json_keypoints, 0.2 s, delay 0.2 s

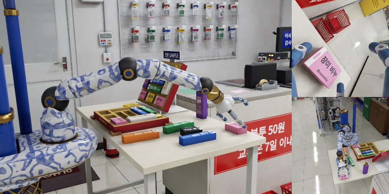R 816 -276 73, 76 -1 -64, 31 -88 37, 123, tips 0 -69 146, 60 35 147, -60 35 147. Base. Camera -121 -1211 436, 44 88 -20, 89 -45 -3
{"arm": {"points": [724.0, -275.5, 150.2, 793.8, -213.8, 46.2, 837.6, -338.8, 99.5], "thumb": [0.0, -69.2, 146.4], "index": [60.2, 34.9, 146.9], "middle": [-60.0, 34.9, 146.9]}, "base": [0.0, 0.0, 0.000]}

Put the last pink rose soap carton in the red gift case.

{"arm": {"points": [726.2, -277.1, 130.0, 796.2, -215.4, 25.9, 839.8, -341.1, 79.6], "middle": [-60.2, 35.1, 146.8]}}
